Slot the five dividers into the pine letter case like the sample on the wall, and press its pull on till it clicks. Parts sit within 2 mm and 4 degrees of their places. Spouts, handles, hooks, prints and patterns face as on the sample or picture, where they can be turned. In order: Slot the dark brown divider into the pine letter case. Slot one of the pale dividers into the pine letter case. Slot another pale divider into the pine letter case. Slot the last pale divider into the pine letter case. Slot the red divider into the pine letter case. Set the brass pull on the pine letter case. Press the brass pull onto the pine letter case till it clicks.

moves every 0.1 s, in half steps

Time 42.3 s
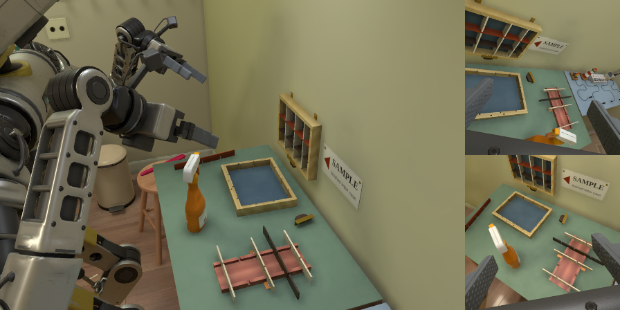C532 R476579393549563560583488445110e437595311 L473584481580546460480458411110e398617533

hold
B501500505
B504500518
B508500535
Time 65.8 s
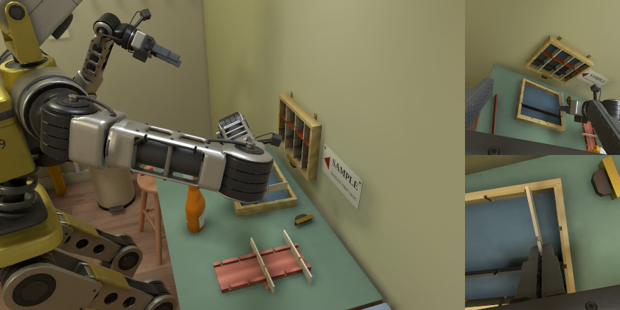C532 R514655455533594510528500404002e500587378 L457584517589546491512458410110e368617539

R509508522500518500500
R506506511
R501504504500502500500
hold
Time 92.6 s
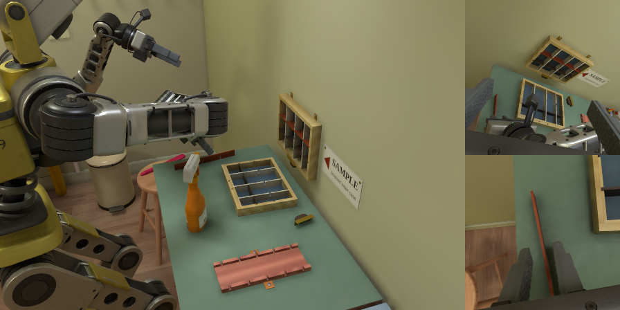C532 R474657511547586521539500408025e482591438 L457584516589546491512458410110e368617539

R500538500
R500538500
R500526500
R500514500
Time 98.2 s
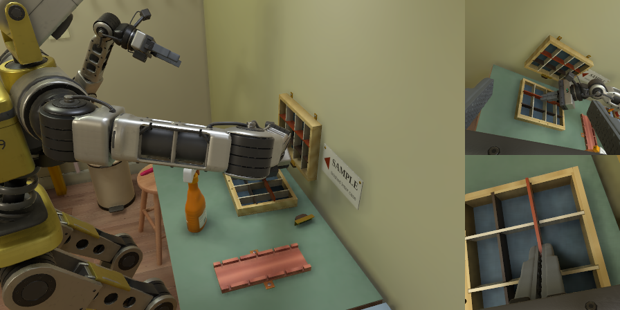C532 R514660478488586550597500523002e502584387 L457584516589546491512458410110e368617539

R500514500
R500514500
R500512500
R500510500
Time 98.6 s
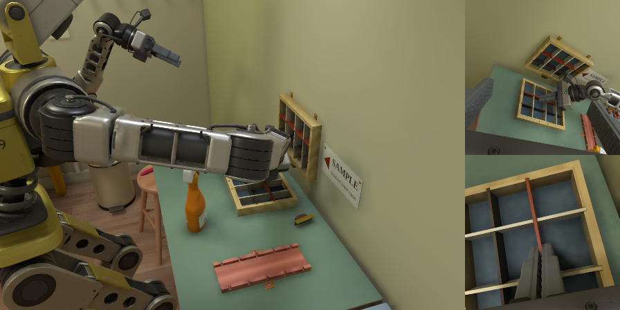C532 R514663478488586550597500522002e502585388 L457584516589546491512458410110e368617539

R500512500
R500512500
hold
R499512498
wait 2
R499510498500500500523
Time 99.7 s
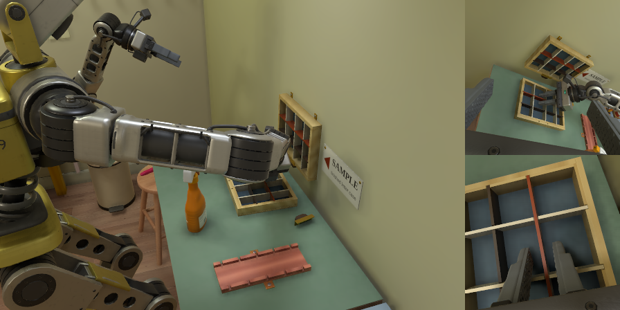C532 R514663478489586550597500522025e502585388 L457584517589546491512458410110e368617539

R500444500500502500500e505464488
R503440497500508500500e504460486
R503448491498516501500e502462480
R503470484498524501500e501470483
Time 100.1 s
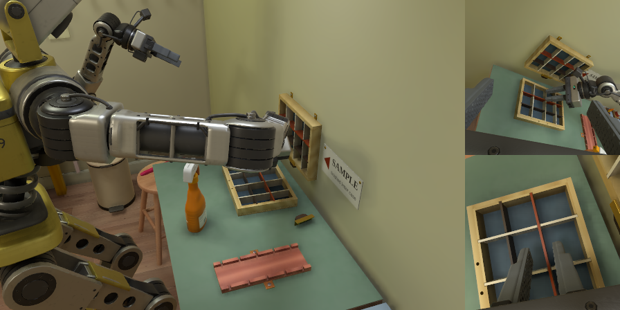C532 R515651477492586550599500516025e502577384 L457584516589545491512458410110e368616539

R503488482496532499500 Le503500501
R504498480496536499500
R506502479496538501500
R506498479496538501500e501480491
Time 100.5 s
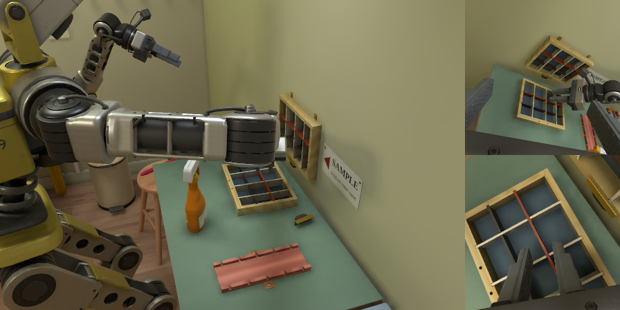C532 R516649473505588548600500490025e502573381 L457584517589546491512458410110e368617539

R503500478496538501500e499482492
R505500477496538501500e499486496
R507502477496538501500e499494492
R507502477496536501500e499500496
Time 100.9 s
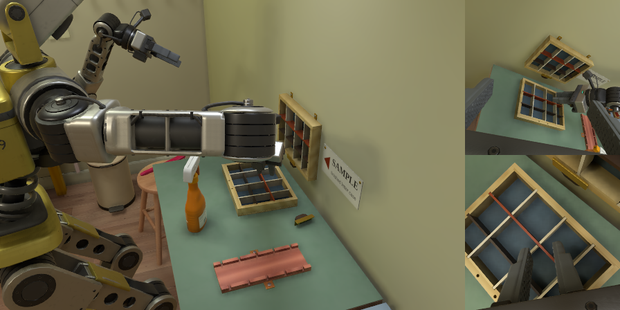C532 R517649468517589542593500463025e502570379 L457584517588546491512458410110e368617539

R505502477495536504540
R505502477495538504540
R506498479497538503535
R507500477497538503500
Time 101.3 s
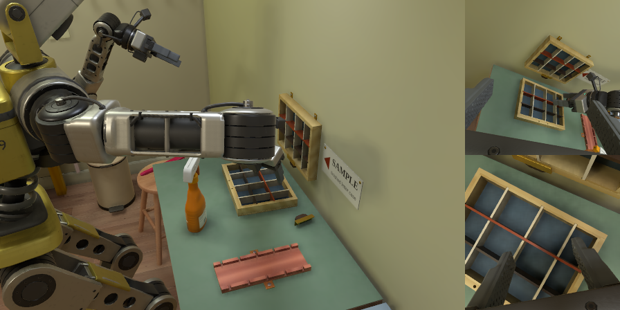C532 R518649463526591533579500438069e502570378 L457584516589546491512458410110e369617540

R507502477497538503500
R508502479497536503500
R508502479497536503500
R508500479497536503500
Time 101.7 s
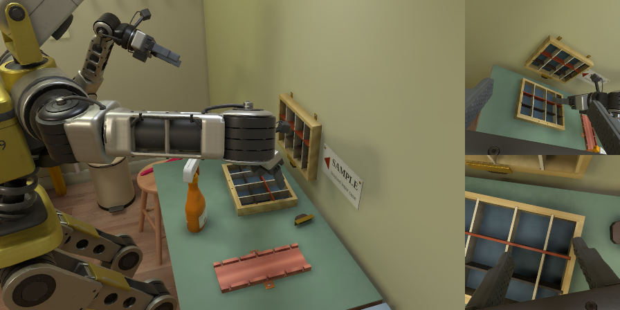C532 R520650458532592523558500419069e502571379 L457584516589546491512458410110e368617540

R508500479499536503500e501498504
R510500478499538504500e501494508
R510500478499538504500
R510500478497536505500
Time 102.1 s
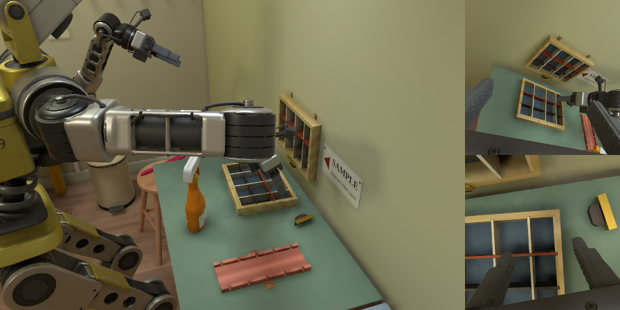C532 R522650453534593513533501406069e502571379 L457584516589546491512458410110e368617539

R510502478497536505500
R512500479499536503500
R512500479499536504500
R513502481499536504500
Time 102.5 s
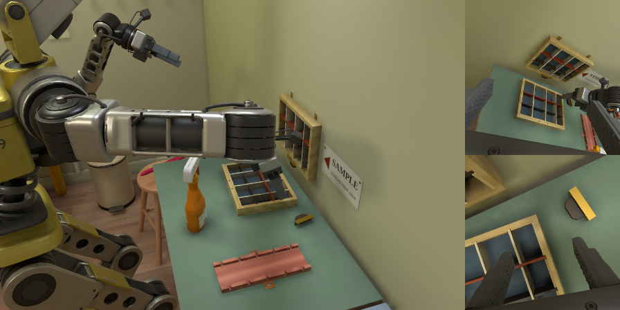C532 R525650448533594502506500400069e502571380 L457584516589546491512458410110e368617539

R513502481501538504500
R513500481501538504500
R513500481501536504500
R513500481501536504500
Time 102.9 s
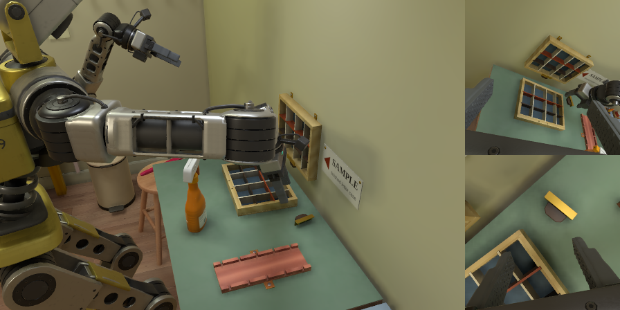C532 R528650444530595494477501403069e502572381 L457584516589546491512458410110e368617539

R515500481501536504500e502496506
R515500482501536504500
R516500484501536504500
R515502482501536504500
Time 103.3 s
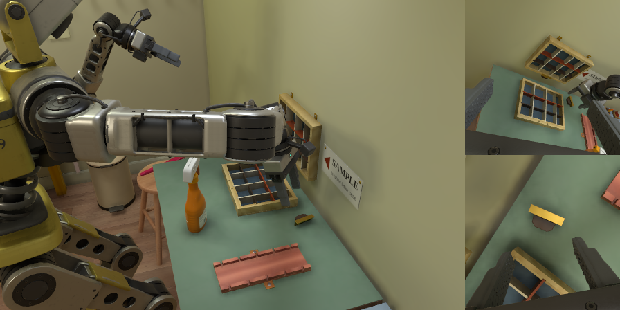C532 R531650440524596487451500413069e502572382 L457584517589546491512458410110e368617539

R517500482503536503500
R517500482503538503500
R517502482501538504500
R516502484503536503500
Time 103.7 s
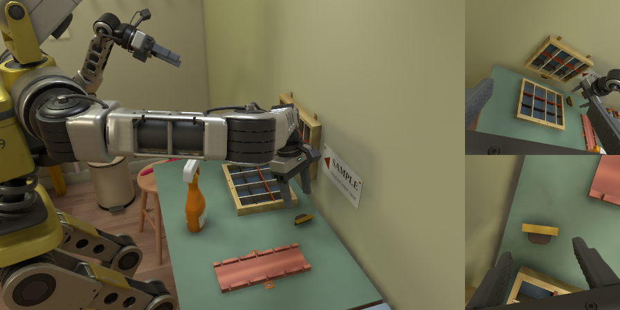C532 R535650436517597483429500430069e502573382 L457584516589546491512458410110e368617539

R517500486503536501500
R516500484503534501500
R513500487503528501500
R510500491503520501500
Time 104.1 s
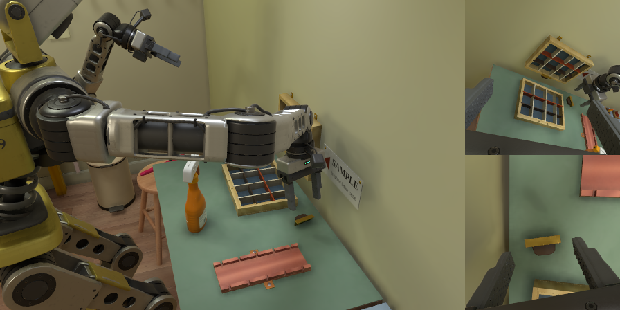C532 R539650433511598481413500450069e502574382 L457584516589546491512458410110e368617539

R505500496503510501500
R502500499500504500500
hold
hold
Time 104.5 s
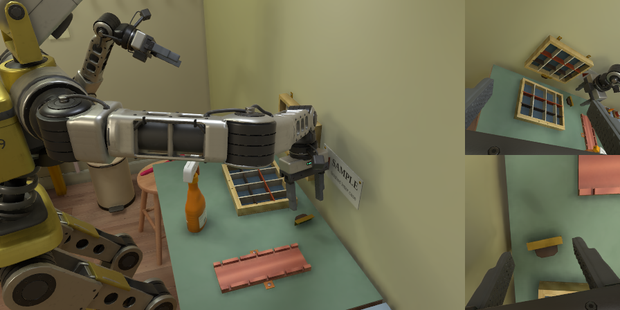C532 R539650433510598481411500455069e502575382 L457584516589546491512458410110e368617539

hold
R500504500
R500512500
R499528498
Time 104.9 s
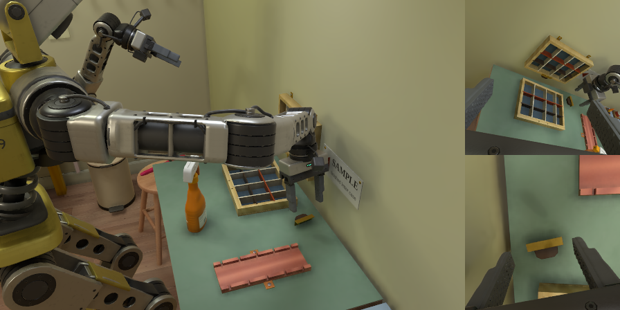C532 R539652433510598481411500455069e502575382 L457584516589546491512458410110e368617539

R500540500
R500546500
R500544500
R500530500
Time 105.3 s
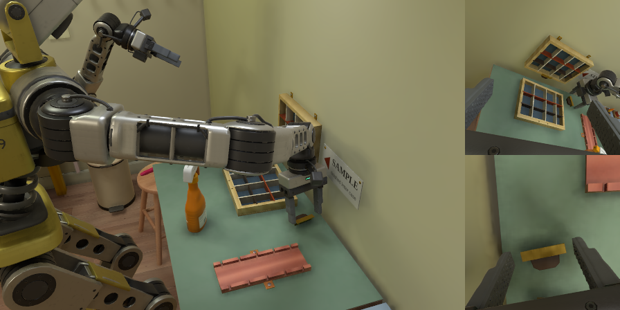C532 R539661433510598481411500455069e502580384 L457584516589546491512458410110e368617539

R500514500
R500506500
hold
hold
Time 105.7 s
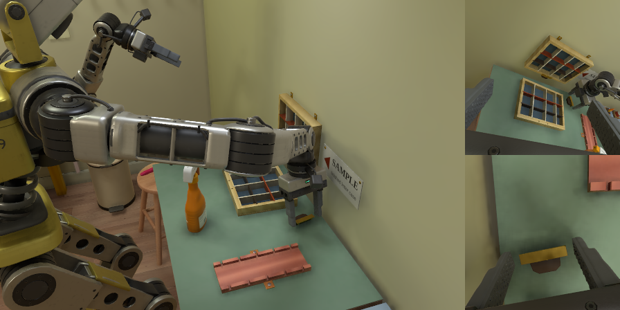C532 R539663433510598481411500455069e502581385 L457584516589546491512458410110e368617539

R498498501501500502460
R500498500501500502460
R500500500500500500460
R500500500500500500490
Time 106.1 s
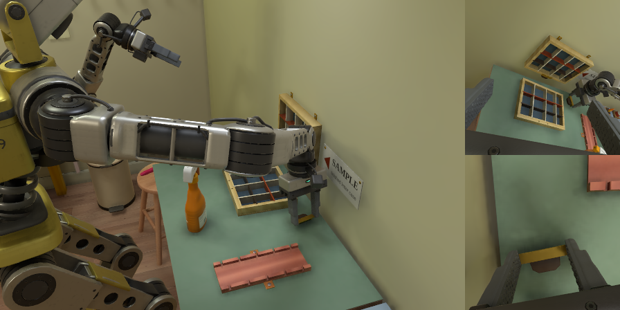C532 R539663433509598482411500455053e502581385 L457584516589546491512458410110e368617539

R500500500500500500490
R500500500500500500490
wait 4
R500492500
R500482500
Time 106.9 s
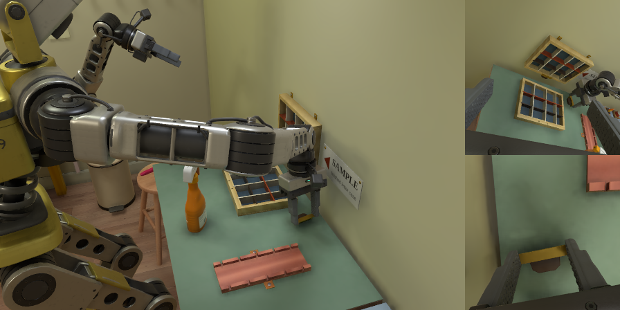C532 R539662433509598482411500455053e502580385 L457584516589546491512458410110e368617539

R499462503
R495448504500496500500e500468487
R487452511500488500500
R476466518500480500500
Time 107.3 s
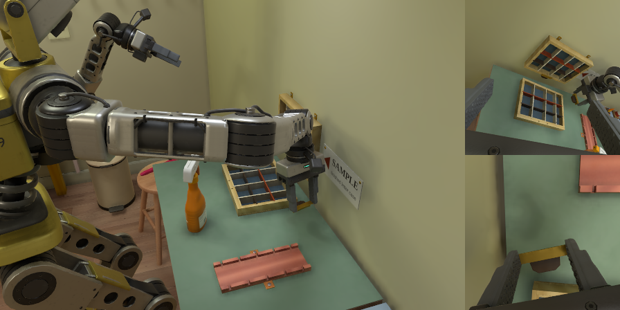C532 R537652434510598482414500449053e502575383 L457584516589546491512458410110e368616539

R467482528500472500500
R460492532500466500500
R456500533500464500500
R455500536500464500500
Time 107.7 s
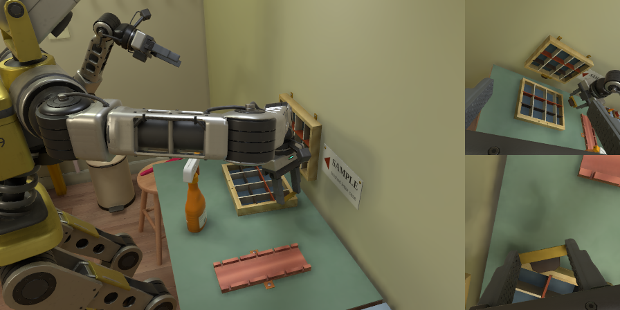C532 R528650441515598486430500429053e502574383 L457584516589546491512458410110e368616539

R455500536498464501500
R457500535499464503500
R457500535501464502500
R455500536500464500500
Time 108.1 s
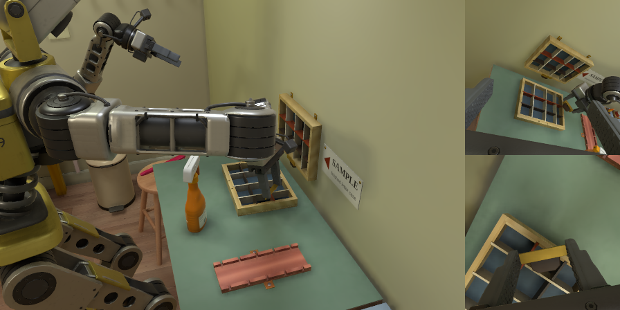C532 R518650449518598490452499412053e503574386 L457584516589546491512458410110e368616539

R455500536500464500500e502492520
R457500535500464500500
R457500535500464500500
R455500536500464500500
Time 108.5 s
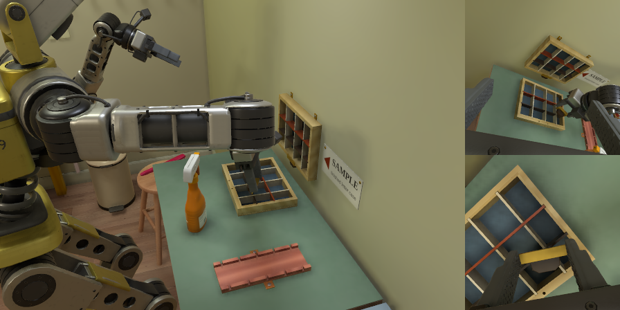C532 R508650456520598495478499402053e503573391 L457584516589546491512459410110e368617540

R455504536500464500500
R455508536500464500500
R454512534500464500500
R456512533500466500500
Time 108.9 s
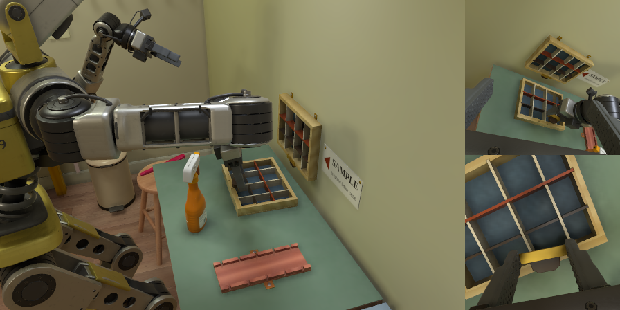C532 R498652464521598500506499400053e502574397 L457584516589546491512458410110e368617539

R462512531500468500500
R466512526501474502500
R478510516500484500500
R490508508500492500500
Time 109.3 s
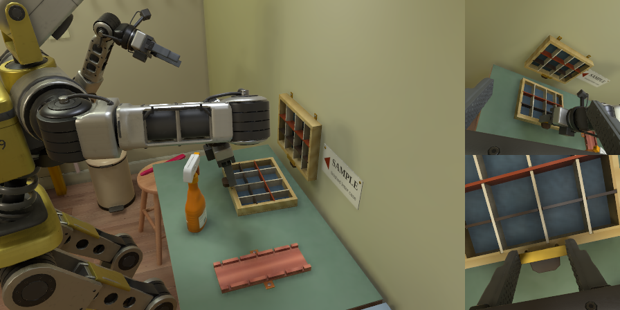C532 R492655468521598504522499402053e502575402 L457584516589546491512458410110e368617539

R497506503
R500504500
R500502500500500500500
hold
hold
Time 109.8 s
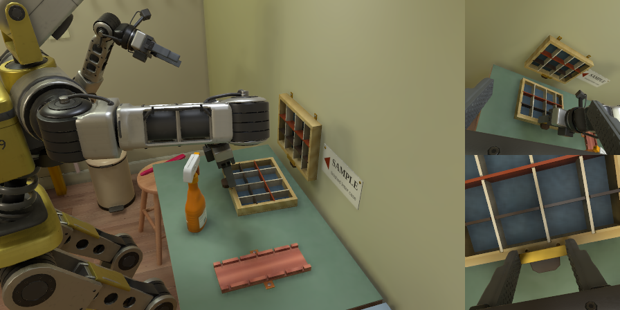C532 R491656469521598504523499403053e502576403 L457584516589546491512458410110e368617539

R500500500
R501504502499500498500
R501508502
R500510500e499496509
R500510500e499498504
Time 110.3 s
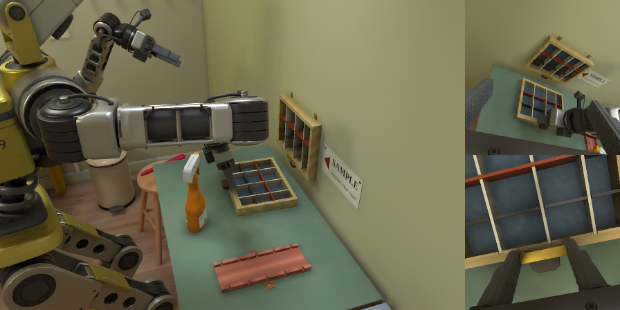C532 R491657469521598504523499403053e501576404 L457584516589546491512458410110e368617539

R500510500
R500510500
R500510500
R500510500
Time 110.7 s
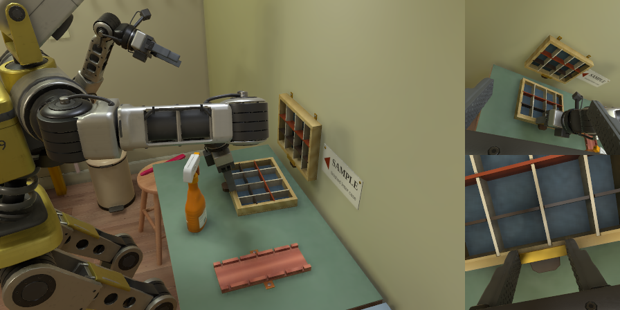C532 R492659469521598504523499403053e501577404 L457584516589546491512458410110e369617540

R500510500
R500514500498500501500
R500518500
R500500500498500501500
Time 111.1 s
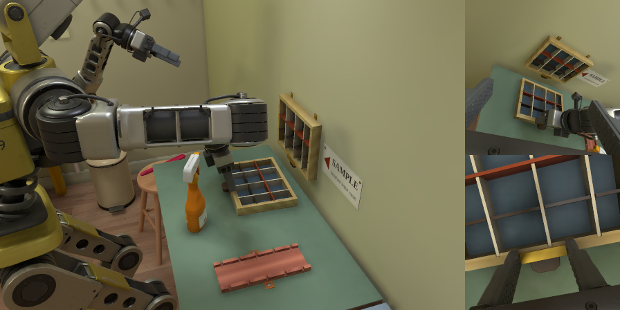C532 R492659469521598505523500403053e501578404 L457584516589545491512459410110e368617539

hold
hold
hold
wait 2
R499500498498500501512
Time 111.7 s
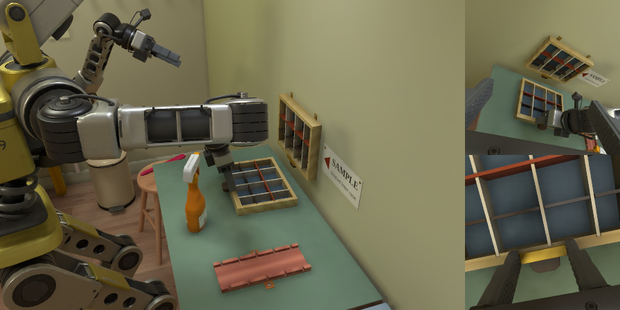C532 R492659469521598504523499403053e501577404 L457584516589546491512458410110e369617540

hold
R500496500500500500500
R504492501
R507490502
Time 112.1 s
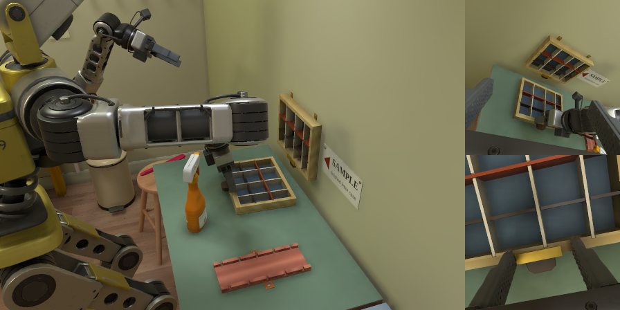C532 R492659469521598503523498403065e501577404 L457584516589546491512458410110e369617540

R509492503503502501471
R511496503
R509500501
hold
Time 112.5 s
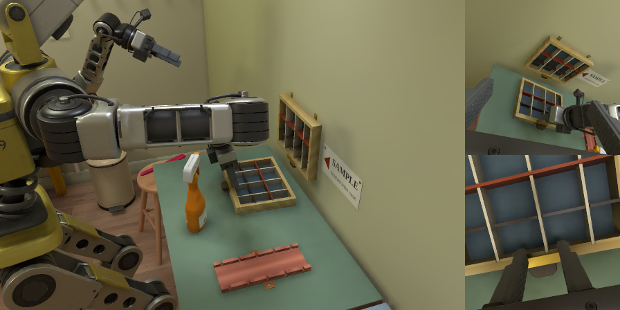C532 R494658469521598504522500402036e502577403 L457584516589546491512458410110e369617540

hold
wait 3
R501502502
R503508501
R500512500
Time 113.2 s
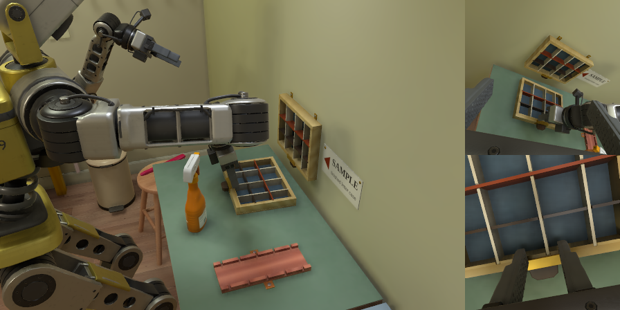C532 R494658470521598504522500402036e501577403 L457584516589546491512458410110e369617540

R499512498
R499516498
R499522498
R499524498
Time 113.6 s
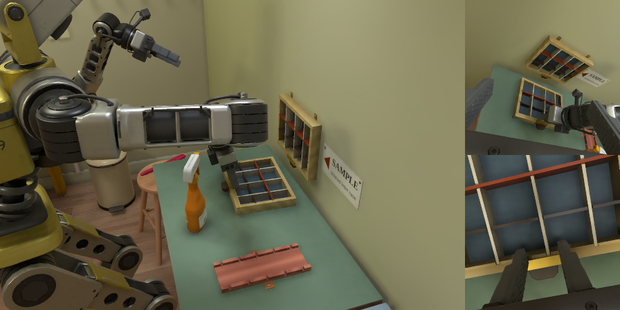C532 R494659470521598505522500402036e501577403 L457584516589545491512459410110e368617539

R499530498
R499534498
R499538498
R499544498
R499546498
